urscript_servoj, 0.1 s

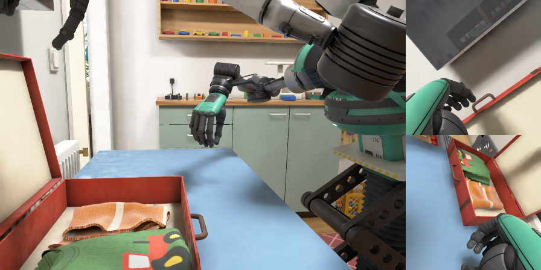R joints 66 65 -53 132 74 -65 11, 441 -121 141, -1 0 -100, 64 77 -1, 23, tips 15 28 124, 21 65 125, 4 65 125, -13 66 121, -28 68 109. L joints 99 34 -57 76 37 -58 37, 780 189 390, 57 -2 -82, -82 3 -57, 70, tips 15 -4 125, 21 -89 125, 4 -89 125, -12 -90 122, -27 -90 109. Torso joints 159. Base. Camera 590 729 304, -14 -98 -17, -99 14 1
servoj([1.1591, 1.1401, -0.9188, 2.2967, 1.2946, -1.1427, 0.1903]) # right
rq_move(195) # right
set_thumb([0.015, 0.028, 0.124]) # right
set_index([0.021, 0.065, 0.125]) # right
set_middle([0.004, 0.065, 0.125]) # right
set_ring([-0.013, 0.066, 0.121]) # right
set_little([-0.028, 0.068, 0.109]) # right
servoj([1.7246, 0.5923, -0.9867, 1.3194, 0.6460, -1.0117, 0.6440]) # left
rq_move(69) # left
set_thumb([0.015, -0.004, 0.125]) # left
set_index([0.021, -0.089, 0.125]) # left
set_middle([0.004, -0.089, 0.125]) # left
set_ring([-0.012, -0.090, 0.122]) # left
set_little([-0.027, -0.090, 0.109]) # left
set_torso([0.159])
set_base([0.000, 0.000, 0.0000])

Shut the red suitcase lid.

servoj([1.1573, 1.1405, -0.9195, 2.2964, 1.2942, -1.1408, 0.1898]) # right
set_thumb([0.015, 0.028, 0.125]) # right
set_index([0.021, 0.066, 0.125]) # right
servoj([1.7602, 0.5180, -1.0228, 1.1894, 0.5694, -0.9220, 0.6807]) # left
rq_move(68) # left
set_little([-0.028, -0.091, 0.108]) # left
set_base([0.000, 0.000, 0.0003])
